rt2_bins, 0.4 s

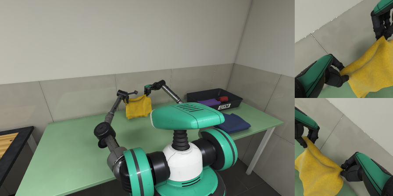R 796 -89 240, 30 10 -95, 90 29 32, 0, tips 13 44 124, 23 55 127, 4 44 122, -12 47 121, -27 49 109. L 797 88 205, 30 -19 -93, -94 11 -33, 1, tips 15 -34 125, 22 -50 126, 9 -51 127, -12 -47 122, -28 -88 110. Base. Camera -271 288 774, 84 -30 -45, -34 -94 1

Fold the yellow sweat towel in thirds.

0 108 126 102 125 137 120 255 128 128 128 128 128 128 128 128 128 128 128 128 128 128 128 108 130 102 134 136 132 255 128 128 128 128 128 128 128 128 128 128 128 128 128 128 128 128 128 128
